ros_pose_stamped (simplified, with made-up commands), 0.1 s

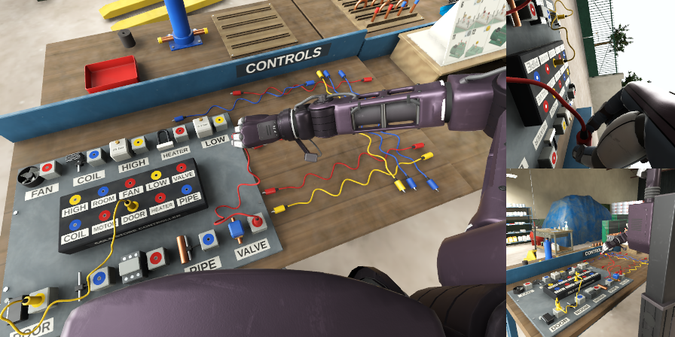R 427 31 159, 44 54 -72, -48 82 33, 4, tips 13 27 104, 14 51 105, 5 38 53, -9 35 47, -18 35 42. Base. Head 0 62. Camera 115 -2 605, 47 0 -88, 0 -100 0
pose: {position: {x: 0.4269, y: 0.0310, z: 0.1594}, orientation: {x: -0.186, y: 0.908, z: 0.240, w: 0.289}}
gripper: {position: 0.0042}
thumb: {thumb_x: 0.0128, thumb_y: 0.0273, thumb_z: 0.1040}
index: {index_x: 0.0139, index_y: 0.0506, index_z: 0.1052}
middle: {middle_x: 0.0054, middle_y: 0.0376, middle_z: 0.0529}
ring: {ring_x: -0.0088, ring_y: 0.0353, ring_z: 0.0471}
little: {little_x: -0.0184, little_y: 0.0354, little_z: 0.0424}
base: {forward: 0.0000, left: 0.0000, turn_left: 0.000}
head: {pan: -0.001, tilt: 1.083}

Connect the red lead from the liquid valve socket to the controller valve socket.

pose: {position: {x: 0.4238, y: 0.0593, z: 0.1691}, orientation: {x: -0.057, y: 0.945, z: 0.244, w: 0.211}}
gripper: {position: 0.0000}
thumb: {thumb_x: 0.0148, thumb_y: 0.0393, thumb_z: 0.1010}
index: {index_x: 0.0150, index_y: 0.0398, index_z: 0.1014}
middle: {middle_x: 0.0054, middle_y: 0.0376, middle_z: 0.0528}
ring: {ring_x: -0.0090, ring_y: 0.0355, ring_z: 0.0470}
little: {little_x: -0.0180, little_y: 0.0354, little_z: 0.0422}
base: {forward: 0.0000, left: -0.0001, turn_left: 0.000}
head: {pan: 0.002, tilt: 1.082}
